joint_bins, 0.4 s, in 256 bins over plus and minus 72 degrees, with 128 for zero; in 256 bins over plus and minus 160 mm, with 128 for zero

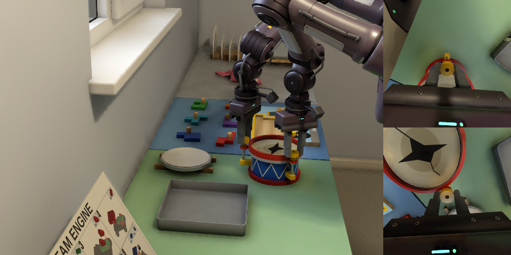R joints 110 9 -128 90 -55 20 0, 498 -44 112, 0 0 -100, 18 98 0, 28. L joints 114 5 -122 116 -54 9 -29, 340 -3 112, 0 0 -100, 73 68 0, 29. Torso joints 686. Base. Camera 56 1448 745, 35 -86 -36, -92 -38 1

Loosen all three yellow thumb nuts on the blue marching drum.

128 128 128 128 128 128 52 1 118 133 137 126 116 123 208 1 128 128 128 128
